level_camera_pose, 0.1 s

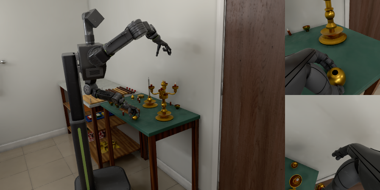R 140 212 1691, 0 100 0, 95 0 31, 81, tips 13 -11 103, 20 89 104, 5 90 105, -8 34 56, -18 33 50. L -101 665 1608, 20 84 -50, -92 0 -38, 36, tips 12 -14 104, 20 -63 105, 5 -63 105, -8 -34 49, -18 -33 45. Base. Camera 695, -2 29 96, 100 6 0
R535553673500600500595500531081t500500500i500500500m500500500r500500500l500500500 L475666652520584450408500462036t500500500i500500500m500500500r500500500l500500500 B500500500

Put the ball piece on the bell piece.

L475657654521584450407500462021t501485497i499506499m500506498r500499499l500499499
